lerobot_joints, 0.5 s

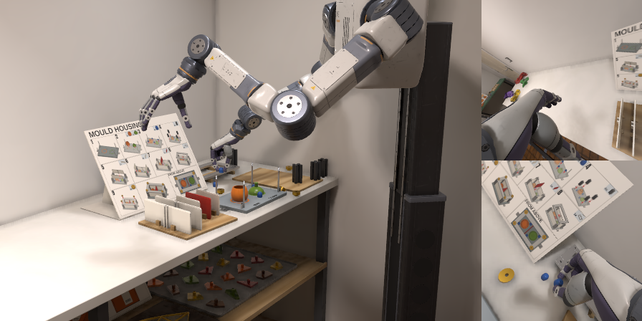R joints -16 52 -10 88 21 -35 48, 417 -514 66, 0 -1 -100, 92 -39 0, 5, tips 15 33 124, 16 60 125, 7 45 62, -10 43 56, -22 42 50. L joints 48 11 -45 92 15 -92 45, 624 37 341, 0 0 -100, -100 0 0, 96, tips 15 12 123, 21 -106 124, 4 -106 125, -13 -107 122, -28 -104 102. Torso joints 915. Base. Camera 662 1712 666, -14 -96 -25, -99 14 0
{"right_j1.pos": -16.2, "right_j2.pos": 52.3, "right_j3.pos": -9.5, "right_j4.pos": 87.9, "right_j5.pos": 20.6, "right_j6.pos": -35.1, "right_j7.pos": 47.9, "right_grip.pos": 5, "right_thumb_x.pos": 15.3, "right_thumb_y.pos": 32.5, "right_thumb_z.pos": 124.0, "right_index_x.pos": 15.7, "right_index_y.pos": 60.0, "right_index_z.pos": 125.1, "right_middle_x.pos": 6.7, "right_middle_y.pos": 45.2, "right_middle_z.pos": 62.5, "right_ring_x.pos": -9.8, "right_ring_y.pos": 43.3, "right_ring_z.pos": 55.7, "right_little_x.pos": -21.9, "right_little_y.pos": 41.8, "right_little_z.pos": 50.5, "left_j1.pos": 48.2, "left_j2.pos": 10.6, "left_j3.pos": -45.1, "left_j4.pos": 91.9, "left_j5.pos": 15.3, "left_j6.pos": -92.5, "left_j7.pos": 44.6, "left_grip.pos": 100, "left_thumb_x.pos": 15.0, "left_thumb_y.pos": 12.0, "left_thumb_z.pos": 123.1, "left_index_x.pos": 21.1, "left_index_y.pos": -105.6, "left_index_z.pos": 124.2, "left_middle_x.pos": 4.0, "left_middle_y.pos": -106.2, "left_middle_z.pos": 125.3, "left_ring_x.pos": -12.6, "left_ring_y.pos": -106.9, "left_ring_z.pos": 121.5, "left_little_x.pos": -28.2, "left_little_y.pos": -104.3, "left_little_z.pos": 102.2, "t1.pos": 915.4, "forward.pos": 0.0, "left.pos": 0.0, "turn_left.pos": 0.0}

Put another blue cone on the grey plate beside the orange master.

{"right_j1.pos": -15.9, "right_j2.pos": 57.3, "right_j3.pos": -23.5, "right_j4.pos": 98.9, "right_j5.pos": 22.3, "right_j6.pos": -27.2, "right_j7.pos": 36.0, "right_grip.pos": 0, "right_thumb_x.pos": 17.0, "right_thumb_y.pos": 45.0, "right_thumb_z.pos": 120.0, "right_index_x.pos": 17.6, "right_index_y.pos": 48.2, "right_index_z.pos": 121.3, "right_middle_x.pos": 6.7, "right_middle_y.pos": 45.2, "right_middle_z.pos": 62.4, "right_ring_x.pos": -9.9, "right_ring_y.pos": 43.5, "right_ring_z.pos": 55.6, "right_little_x.pos": -21.2, "right_little_y.pos": 41.0, "right_little_z.pos": 51.1, "left_j1.pos": 48.2, "left_j2.pos": 10.6, "left_j3.pos": -45.1, "left_j4.pos": 91.9, "left_j5.pos": 15.4, "left_j6.pos": -92.4, "left_j7.pos": 44.6, "left_grip.pos": 100, "left_thumb_x.pos": 15.0, "left_thumb_y.pos": 12.0, "left_thumb_z.pos": 123.1, "left_index_x.pos": 21.1, "left_index_y.pos": -105.6, "left_index_z.pos": 124.2, "left_middle_x.pos": 4.0, "left_middle_y.pos": -106.2, "left_middle_z.pos": 125.3, "left_ring_x.pos": -12.6, "left_ring_y.pos": -106.9, "left_ring_z.pos": 121.5, "left_little_x.pos": -28.2, "left_little_y.pos": -104.3, "left_little_z.pos": 102.2, "t1.pos": 915.4, "forward.pos": 0.1, "left.pos": 0.1, "turn_left.pos": 0.0}
